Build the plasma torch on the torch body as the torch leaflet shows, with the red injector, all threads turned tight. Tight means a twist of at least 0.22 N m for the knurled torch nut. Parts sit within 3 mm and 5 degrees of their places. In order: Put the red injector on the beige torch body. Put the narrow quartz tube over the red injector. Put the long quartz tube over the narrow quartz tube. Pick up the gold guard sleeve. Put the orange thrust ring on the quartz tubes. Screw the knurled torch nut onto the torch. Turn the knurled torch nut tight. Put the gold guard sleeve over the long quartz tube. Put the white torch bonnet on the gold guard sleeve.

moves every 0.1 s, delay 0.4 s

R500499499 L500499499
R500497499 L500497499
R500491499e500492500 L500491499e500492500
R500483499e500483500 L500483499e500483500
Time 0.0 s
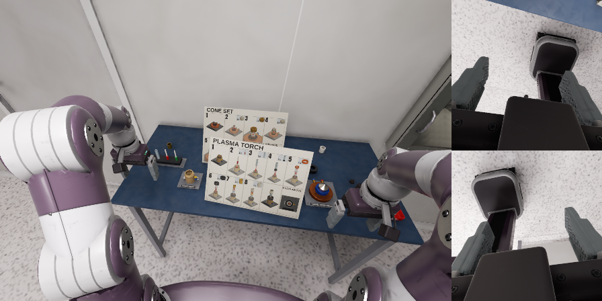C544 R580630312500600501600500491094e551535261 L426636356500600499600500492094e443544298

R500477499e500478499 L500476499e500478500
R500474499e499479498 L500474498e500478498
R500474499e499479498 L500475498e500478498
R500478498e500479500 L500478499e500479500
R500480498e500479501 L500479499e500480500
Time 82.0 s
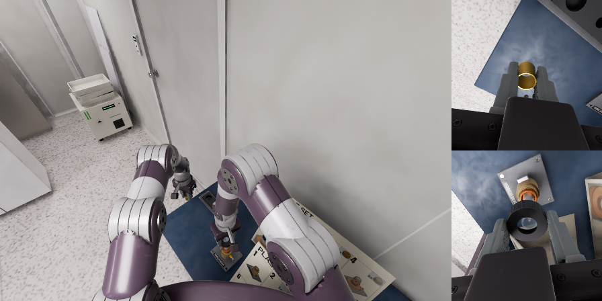C544 R497699330500600500587500549051e509575311 L451711383500600500590500457023e452598339

R502499499
hold
hold
hold
R502501498
R503503498
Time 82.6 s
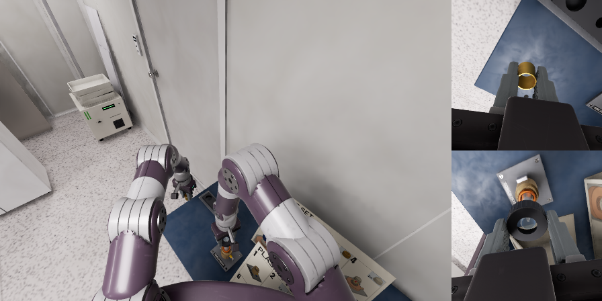C544 R498699330500600500587500549051e509575312 L451711383500600500590500457023e452598339

R502504498
R501505499
R501505499
R501504499
R501504498
R501504498
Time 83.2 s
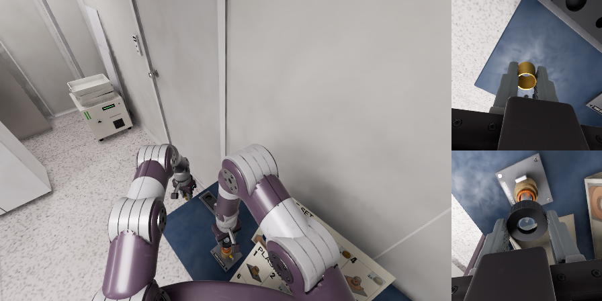C544 R498700330500600500587500549051e509576312 L451711383500600500590500457023e452598339

R501504499
R501505499
R501505499
R501504499
R501504499
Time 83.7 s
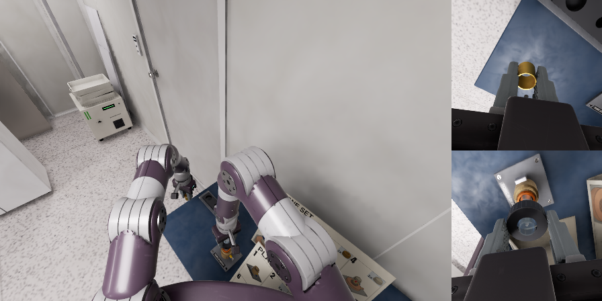C544 R498703330500600500587500549051e509579313 L451711383500600500590500457023e452598339

R501504498
R501504498
R501505499
R501505499
R500504499
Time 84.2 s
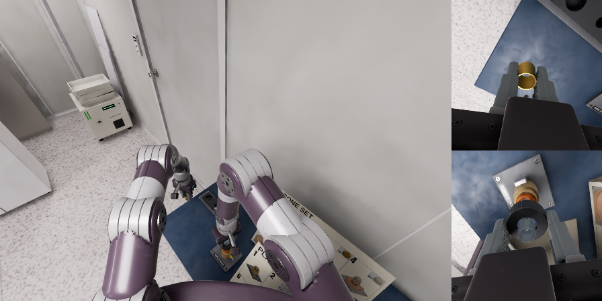C544 R498706330500600500587500549051e508581314 L451711383500600500590500457023e452598339

R500502499
R501501499
R501501499
R501502499
R501503499
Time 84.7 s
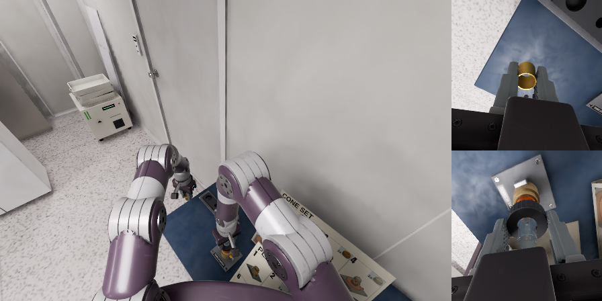C544 R498709329500600500587500549051e507584315 L451711383500600500590500457023e452598339

R501504499
R501504499
R501504499
R501505499
R501505498
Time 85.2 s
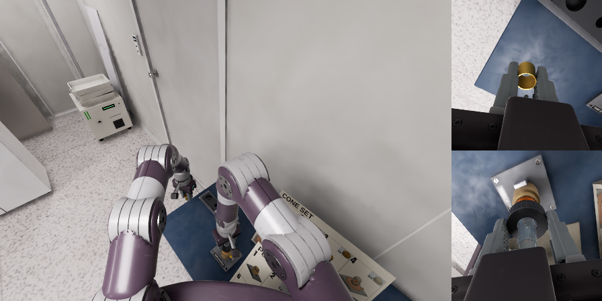C544 R498710330500600500587500549051e507585316 L451711383500600500590500457023e452598339

R501505498
R501504499
R501504499
R501505498
R500505498
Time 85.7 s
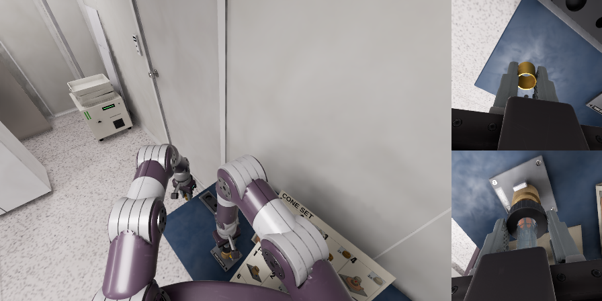C544 R498713329500600500587500549051e507588317 L451711383500600500590500457023e452598339

R500504499
R501504499
R501504499
R501504499
R501503499
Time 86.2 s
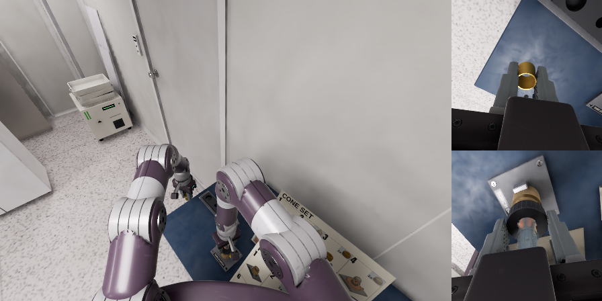C544 R498716329500600500587500549051e506591317 L451711383500600500590500457023e452598339

R501502499
R501502498
R501502498
R501501498
R501499498
